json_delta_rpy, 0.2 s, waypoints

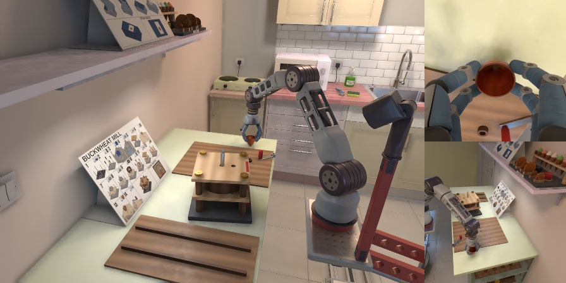R 711 -486 52, 0 0 -100, -95 -31 0, 39, tips 19 -27 147, 18 27 146, -18 28 146, -18 -26 146. Base. Camera 552 1035 746, 22 -88 -43, -97 -25 1

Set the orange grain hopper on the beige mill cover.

{"arm": {"position": {"x": 0.0, "y": 0.0, "z": 7.0}, "grip": 0.19, "thumb": {"thumb_x": -0.4, "thumb_y": 13.0, "thumb_z": -3.5}, "index": {"index_x": 0.0, "index_y": -17.3, "index_z": -5.2}, "middle": {"middle_x": 0.0, "middle_y": -17.5, "middle_z": -5.2}, "ring": {"ring_x": 0.0, "ring_y": 15.6, "ring_z": -4.5}}, "base": {"forward": 0.0, "left": -0.1, "turn_left": 0.0}}
